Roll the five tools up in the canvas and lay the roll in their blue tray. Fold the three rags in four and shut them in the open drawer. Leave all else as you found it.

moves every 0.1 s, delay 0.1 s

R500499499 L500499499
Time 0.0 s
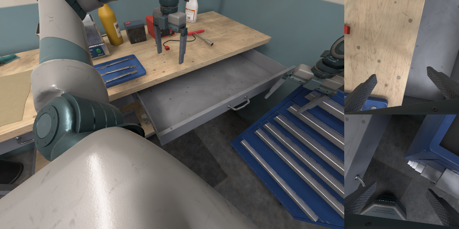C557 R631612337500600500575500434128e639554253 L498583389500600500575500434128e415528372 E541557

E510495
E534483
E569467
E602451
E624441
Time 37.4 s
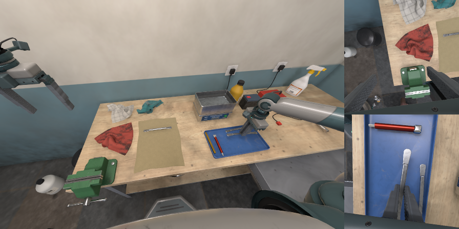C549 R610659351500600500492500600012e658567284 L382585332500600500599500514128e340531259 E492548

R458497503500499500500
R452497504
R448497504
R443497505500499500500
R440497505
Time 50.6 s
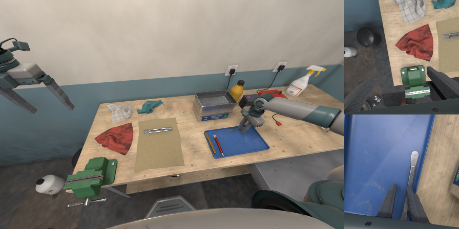C549 R618670363500600500478500598025e654572291 L382586332500600500599500514128e340531259 E492548

hold
hold
hold
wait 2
R499499500
R499500500
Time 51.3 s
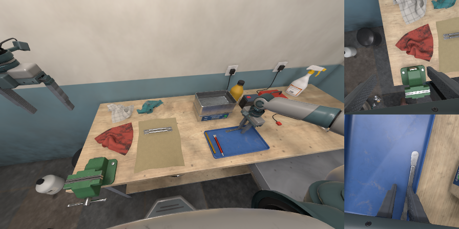C549 R618670363500600500478500598025e654572291 L382586332500600500599500514128e340531259 E492548

hold
R499500498
R500500495
R500500493
R500500491
R500500491500500500500
R501500491
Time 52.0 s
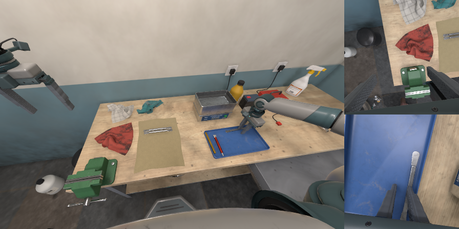C549 R618670362500600500479500598026e654572290 L382586332500600500599500514128e340531259 E492548

R501500493
R501500495
hold
hold
hold
R500497498
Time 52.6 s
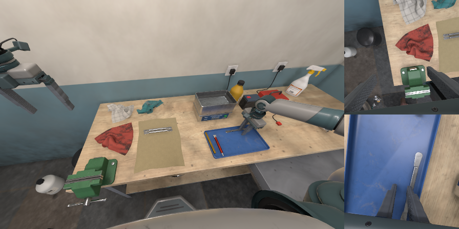C549 R618670360500600500479500598026e655571289 L382586332500600500599500514128e340531259 E492548

R500495499
R499494503
R498495508
R497497511
R497499512
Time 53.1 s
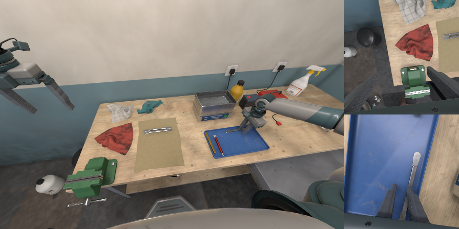C549 R618668361500600500479500598025e655571289 L382586332500600500599500514128e340531259 E492548

R499499508
hold
hold
hold
R500499499
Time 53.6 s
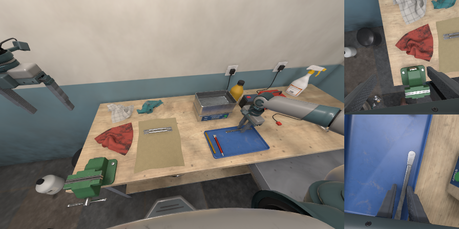C549 R618668364500600500479500598025e653572292 L382586332500600500599500514128e340531259 E492548

R499500501501503500500
R499501503501505500500
R500503503501505500500
R500504501
R500505500
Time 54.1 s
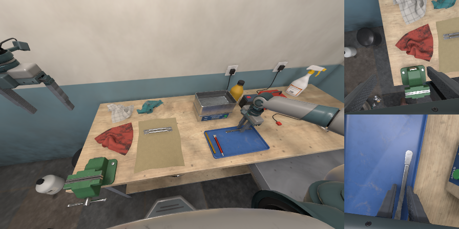C549 R618669365500600501483499599025e653573292 L382586332500600500599500514128e340531259 E492548

R500505499
R500504499
R500503499
R500502499
hold
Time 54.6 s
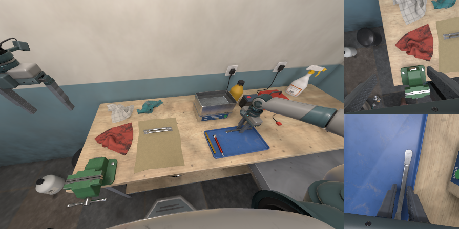C549 R618671365500600501483499599025e653574293 L382586332500600500599500514128e340531259 E492548

hold
hold
R500499500500500499475
hold
R499499500
hold
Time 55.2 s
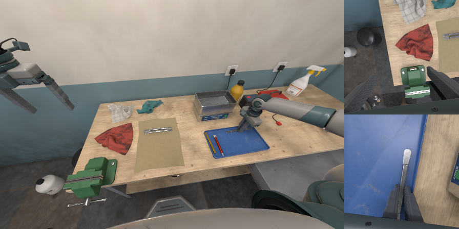C549 R618671365500600501483499599012e653574293 L382586332500600500599500514128e340531259 E492548

R499499500500501500500
hold
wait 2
R500494499
R500488498
R499481498
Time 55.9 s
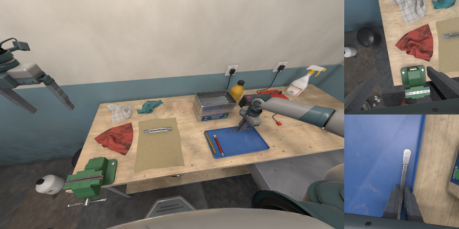C549 R617671366500600500484500599012e652574293 L382586332500600500599500514128e340531259 E492548

R498477497
R498475497
R497476497
R496480497
R494485498
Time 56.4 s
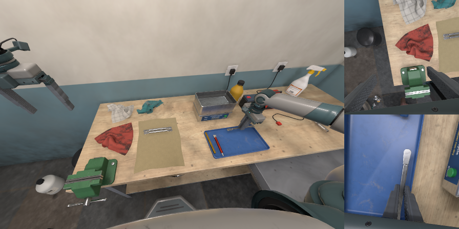C549 R617663365500600501484499599012e654571291 L382586332500600500599500514128e340531259 E492548

R488489497
R481491496
R471492495
R463492495
R455492494e489504519
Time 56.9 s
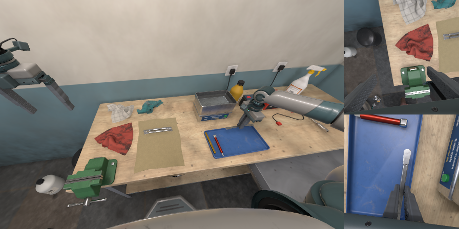C549 R611659364500600501484499599012e653570292 L382586332500600500599500514128e340531259 E492548

R449492493e486505523
R443493492
R438494491
R435494491
R433494491
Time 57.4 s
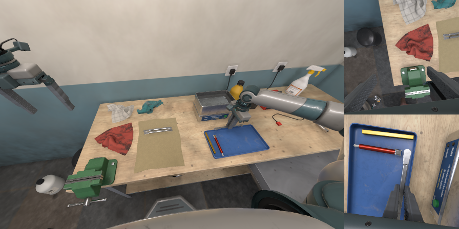C549 R590656362500600501484499599012e648573301 L382586332500600500599500514128e340531259 E492548

R431495491
R431496491e463514540
R432496492e460514540
R433496492500501501500e458512539
R436497492
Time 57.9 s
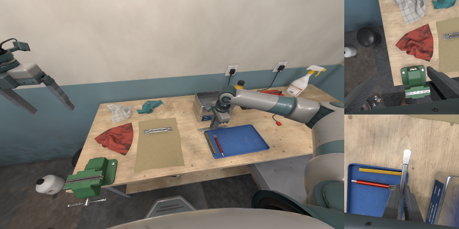C549 R562655358501600501484500599012e635579316 L382586332500600500599500514128e340531259 E492548

R439498493
R442498495
R443499498
R443500502
R442501505
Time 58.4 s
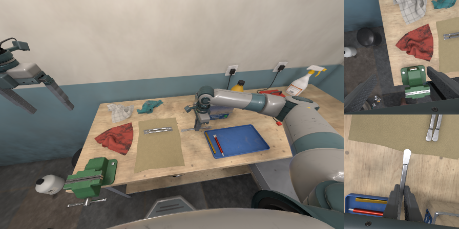C549 R537654356500600500485500599012e617584330 L382586332500600500599500514128e340531259 E492548

R440501508
R440502510
R441502511
R443503512e442502519
R447503512501501500500
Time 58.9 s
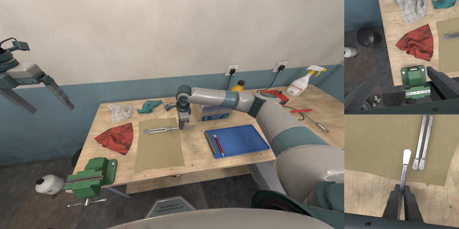C549 R512655360500600500485500599012e595588340 L382586332500600500599500514128e340531258 E492548

R451503511
R457504508
R463505506
R469507504
R473509502
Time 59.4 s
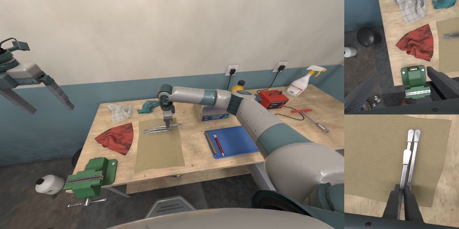C549 R493657364501600500486500599012e574589345 L382586332500600500599500514128e341531258 E492548

R476512501
R478515500
R481516500
R483516500
R486514500
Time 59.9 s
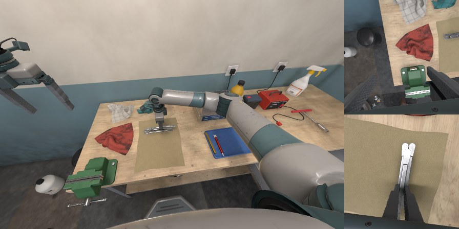C549 R481663366501600500486500599012e564592345 L382586332500600500599500514128e341531258 E492548

R489511499
R494506499
hold
hold
hold
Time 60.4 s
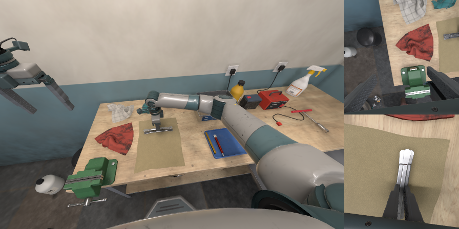C549 R476668366500600501486499599012e559595344 L382586332500600500599500514128e341531258 E492548

hold
hold
hold
R502499500
hold
hold
R502498499
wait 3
R501500499
R501502499
R501504499
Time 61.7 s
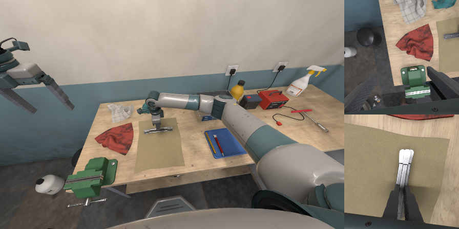C549 R477668366500600501486499599012e559595344 L382586332500600500599500514128e341531258 E492548

R501505499
R501505499
R501504499
hold
R501499499
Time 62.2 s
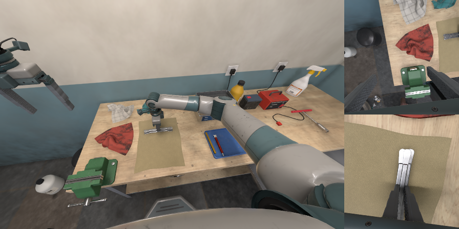C549 R477670366500600501486499599012e559596344 L382586332500600500599500514128e341531258 E492548

hold
hold
hold
hold
hold
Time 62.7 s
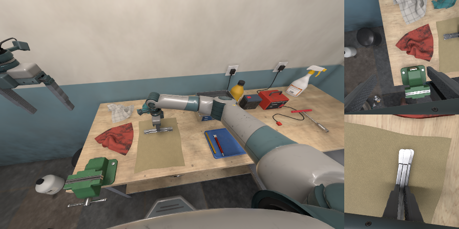C549 R477670366500600501486499599012e559596344 L382586332500600500599500514128e341531259 E492548

hold
R502499499500500500510
R502499499500500500508
hold
hold
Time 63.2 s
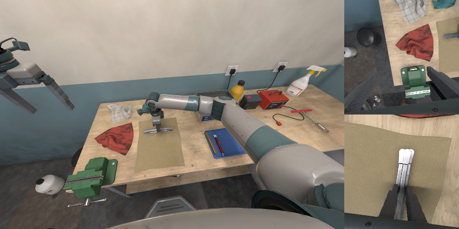C549 R477670366500600501486499599020e559596344 L382586332500600500599500514128e341531259 E492548

hold
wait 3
R501492499
R501485499
R501478499
R502477499
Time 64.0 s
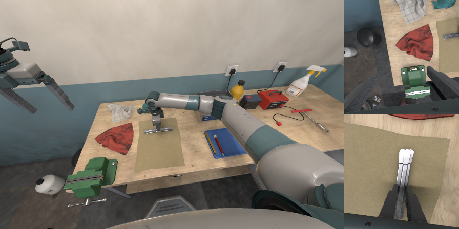C549 R477667366500600501486499599020e559595344 L382586332500600500599500514128e341531258 E492548

R503480499
R503484498
R506489497500502500500
R510492496500504500500
R516494495500507500500
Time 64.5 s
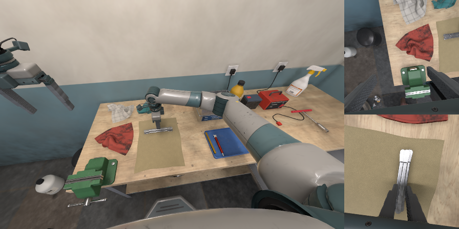C549 R478661366500600501487499599020e561592345 L382586332500600500599500514128e341531259 E492548

R521494493500509500500
R526495492499511500500
R530495491499513500500
R535495490499516500500
R538495489500518500500
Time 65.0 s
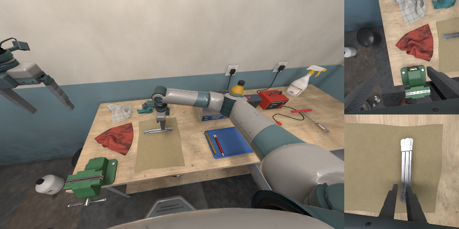C549 R487659363500600500502500600020e569592345 L382586332500600500599500514128e341531259 E492548

R541496489500520500500
R543496488500521500503
R546496488499522500500
R548496487499523500500e544500487
R550496487499524500500
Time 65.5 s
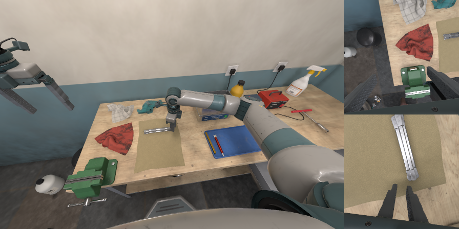C549 R504657359500600501531500595023e585594341 L382586332500600500599500514128e340531259 E492548

R550497486500525500500
R551498486500525500500
R551498486500525500500
R550497487499525500500
R549498486499524500500
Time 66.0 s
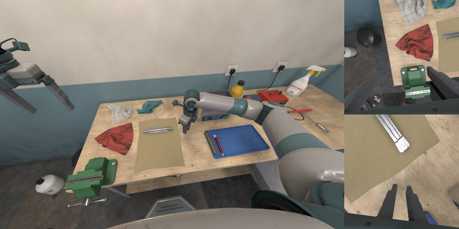C549 R524656353500600501563500578023e605594333 L382586332500600500599500514128e340531259 E492548

R547498487499523500500
R546498487500522500500
R544498488500521500500
R541498489500520500500
R538499490499518500500
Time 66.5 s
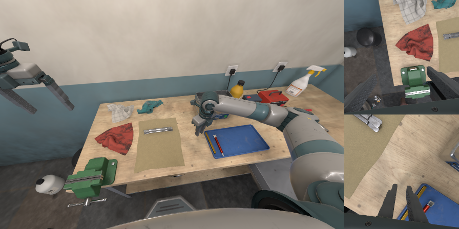C549 R542656349499600501583500556023e623593322 L382586332500600500599500514128e340531259 E492548

R534499491499516500500
R530499491499514499500
R526499492500512499500
R521500493500511500500
R519502494500509500500
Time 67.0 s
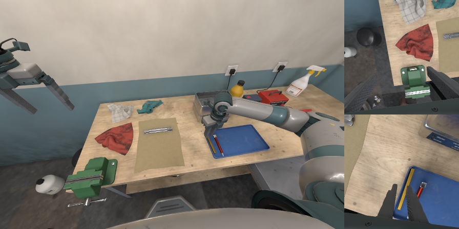C549 R556655345500600500594500534023e634590313 L382586332500600500599500514128e340531259 E492548

R516506495500508500500
R515509495500507500500
R513511496500507500500
R513512496500507500500
R510510497500506500500
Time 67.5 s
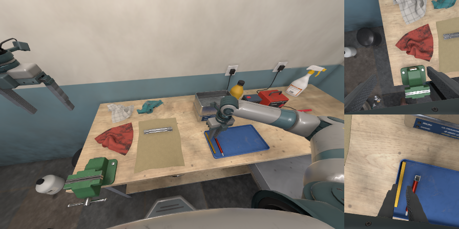C549 R563659343500600500597500523023e639589307 L382586332500600500599500514128e340531259 E492548

R508509497
R505505498500502500500
hold
hold
hold
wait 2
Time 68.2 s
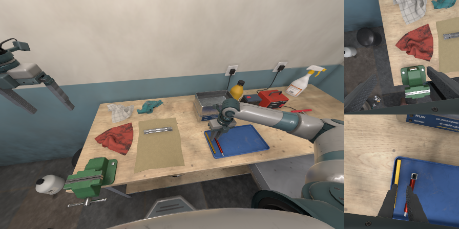C549 R565662343500600500598500518023e641590304 L382586332500600500599500514128e340531259 E492548

hold
R499500499
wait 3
R500502498500500500496
R499506498500500500491e498502502
R498511498e498503502
